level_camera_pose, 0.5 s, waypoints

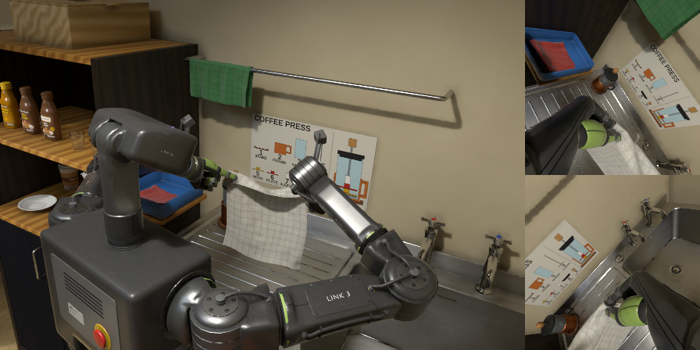R 128 496 1042, -41 48 78, 88 42 20, 0, tips 13 43 125, 22 51 126, 6 45 63, -10 43 56, -22 42 51. L -64 493 1115, 90 37 22, 38 -43 -82, 0, tips 15 -41 126, 19 -53 126, 7 -45 63, -10 -43 56, -22 -42 51. Base. Camera 832, 2 40 92, 100 -4 0
R532624510459548578588542520000t500500500i500500500m500500500r500500500l500500500 L484623529590537522538457418000t500500500i500500500m500500500r500500500l500500500 B500500500

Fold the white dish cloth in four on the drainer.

R534635509457549576587544521001t504515494i498485494m500500501l501499500 L485634526590538522538455419000t501478492i501520491l501501500
